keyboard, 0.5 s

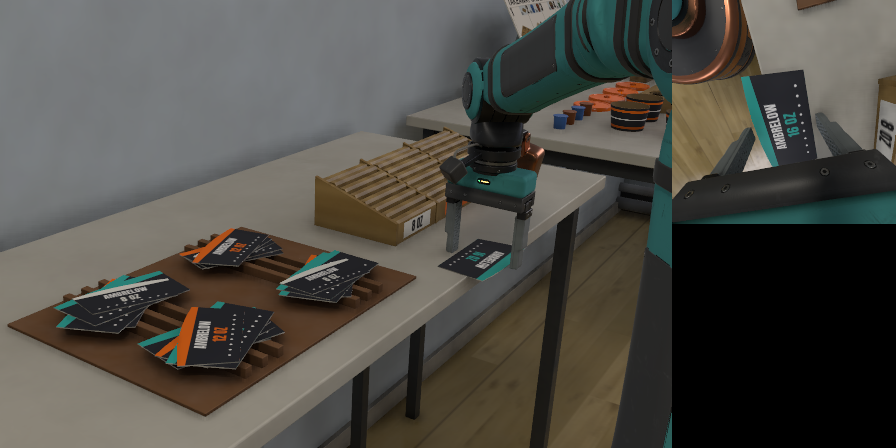R 216 422 1059, -1 100 0, -83 -1 56, 85. Camera 430, 1 34 94, 100 -2 0

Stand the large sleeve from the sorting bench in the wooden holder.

> d10 r12 s7 i11 j17
